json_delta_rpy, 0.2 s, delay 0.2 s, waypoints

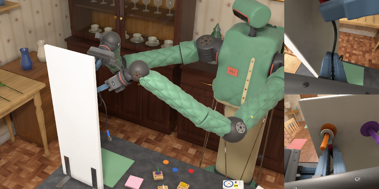R 895 -421 648, 93 22 -29, 26 -96 11, 8. L 889 -393 562, 36 -77 -53, -93 -27 -24, 4. Camera 1800 454 1289, -71 -48 -52, -57 82 1

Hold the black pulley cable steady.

{"right": {"position": {"x": 1.2, "y": 0.7, "z": 0.6}, "rotation": {"roll": 0.1, "pitch": 0.0, "yaw": 0.0}, "grip": 0.00}, "left": {"position": {"x": -0.1, "y": 1.2, "z": 0.6}, "rotation": {"roll": 0.0, "pitch": 0.0, "yaw": 0.1}, "grip": 0.00}}
